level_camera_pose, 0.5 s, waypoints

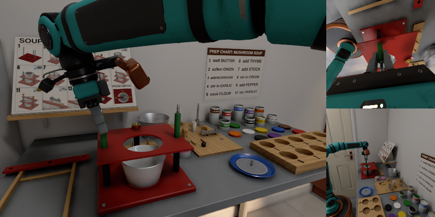R -153 164 420, 23 97 9, -35 0 94, 17. Base. Camera 353, 0 26 97, 100 -1 0
R462541355523597509465500594017 B500500500

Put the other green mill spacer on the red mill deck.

R462541355523597508466500594028
